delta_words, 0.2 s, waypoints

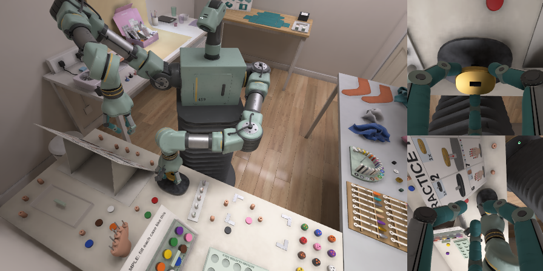R -250 523 505, 0 100 1, 91 0 41, 28, tips 0 -22 147, 19 11 146, -18 11 146. L -95 767 466, -1 100 1, -99 -1 -12, 48, tips 0 30 146, 26 -15 146, -30 -18 146. Base. Camera 844, 4 73 68, 100 -6 0

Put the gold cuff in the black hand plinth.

R right 0 open 1t500500500i500500500m500500500 L down 3 close 15t499490497i489502497m514510495 B500500500
